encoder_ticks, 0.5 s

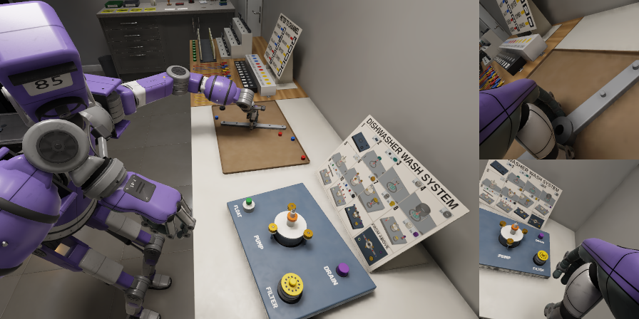R joints 152 70 -83 125 92 -94 56, 421 -239 332, 0 0 -100, 100 0 0, 39, tips 15 20 125, 24 74 126, 6 74 126, -10 40 66. L joints 111 65 -101 66 55 -71 94, 536 589 19, 0 0 -100, -17 -99 0, 43, tips 15 -17 125, 24 -74 126, 6 -75 126, -10 -40 66. Torso joints 408. Base. Camera 583 -484 730, -8 74 -66, 99 10 -1
3778,2839,1102,3474,3090,978,2682,39,15,20,125,24,74,126,6,74,126,-10,40,66,3312,2787,900,2802,2676,1237,3113,43,15,-17,125,24,-74,126,6,-75,126,-10,-40,66,408,0,0,2048

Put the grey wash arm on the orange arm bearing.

3778,2839,1102,3474,3090,978,2682,40,15,20,125,24,74,126,6,74,126,-10,40,66,3312,2787,900,2802,2676,1237,3113,22,16,-27,124,23,-66,125,6,-67,125,-10,-41,65,408,0,0,2048
